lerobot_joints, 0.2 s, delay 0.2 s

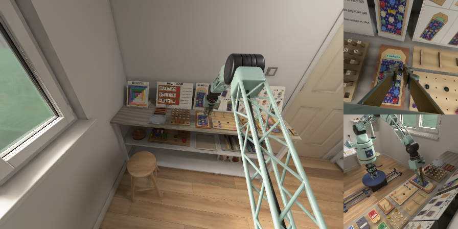R joints -2 64 67 -3 27 4, 1146 23 66, 38 -1 -92, 0 -100 1, 17. Torso joints 176. Base. Camera 67 222 821, 80 11 -59, 14 -99 0
{"j1.pos": -1.5, "j2.pos": 63.6, "j3.pos": 67.4, "j4.pos": -2.5, "j5.pos": 26.5, "j6.pos": 3.5, "grip.pos": 9, "t1.pos": 176.0, "forward.pos": 0.0, "left.pos": 0.0, "turn_left.pos": 0.0}

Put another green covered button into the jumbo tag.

{"j1.pos": -1.6, "j2.pos": 63.8, "j3.pos": 67.5, "j4.pos": -1.7, "j5.pos": 25.8, "j6.pos": 2.8, "grip.pos": 7, "t1.pos": 176.1, "forward.pos": 0.0, "left.pos": -0.1, "turn_left.pos": 0.0}
